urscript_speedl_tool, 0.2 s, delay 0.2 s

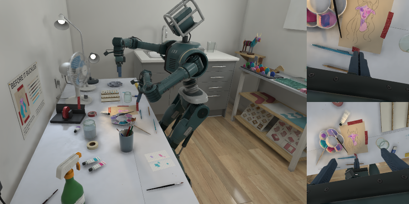R -226 398 1346, 0 100 0, -24 0 97, 110. L -92 603 1340, -28 96 -6, -18 1 98, 1. Base. Camera 685, 1 42 91, 100 -3 0

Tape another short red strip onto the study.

speedl(in_tool([0.000, 0.000, 0.000, 0.00, 0.00, 0.00]), a=5) # right
rq_move(0) # right
speedl(in_tool([-0.003, 0.008, 0.002, 0.00, 0.00, 0.00]), a=5) # left
rq_move(255) # left
set_base([0.000, 0.000, 0.00])
